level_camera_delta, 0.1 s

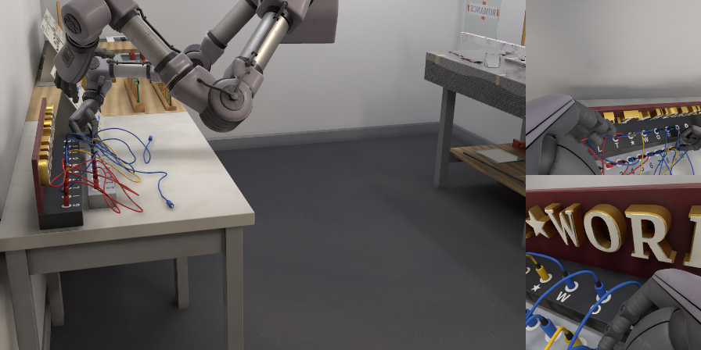R -512 577 1912, 45 73 -51, -86 22 -45, 0, tips 19 41 123, 21 53 124, 5 44 67, -12 41 60, -27 39 55. L -389 279 1481, 25 46 85, 84 -55 5, 96, tips 15 12 123, 26 -105 124, 5 -106 125, -16 -106 122, -40 -102 103. Base. Camera 648, 0 34 94, 100 0 0

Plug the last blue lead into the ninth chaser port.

R509511493500500499500t497503499i500497499m500500501r500500501l500500500 L503501499500500500500m500500500 B500500500
